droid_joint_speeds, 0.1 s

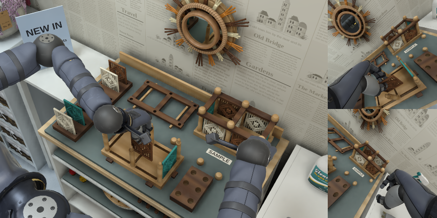R joints 83 75 -78 97 84 -59 8, 568 -397 1018, 1 0 -100, 96 26 1, 9, tips 15 30 124, 15 64 125, 6 44 74, -10 40 66, -21 39 59. L joints 86 0 -92 103 49 -103 108, 460 -99 967, 3 1 -100, -99 -15 -3, 3, tips 15 -38 124, 24 -55 126, 6 -56 125, -10 -42 56, -22 -42 51. Torso joints 689. Base. Camera -23 -618 1931, 48 43 -76, 68 -74 1

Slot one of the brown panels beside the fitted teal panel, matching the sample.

[0.00, 0.01, 0.00, 0.02, -0.01, 0.00, 0.01, 0.90, 0.000, 0.000, 0.000, 0.000, 0.000, 0.000, 0.000, 0.000, 0.000, 0.000, 0.000, 0.000, 0.000, 0.000, 0.000, -0.29, -0.25, 0.01, -0.32, -0.29, -0.02, -0.09, 1.00, 0.000, 0.000, 0.000, 0.000, 0.000, 0.000, 0.000, 0.000, 0.000, 0.000, 0.000, 0.000, 0.000, 0.000, 0.000, 0.002, 0.000, 0.000, 0.00]
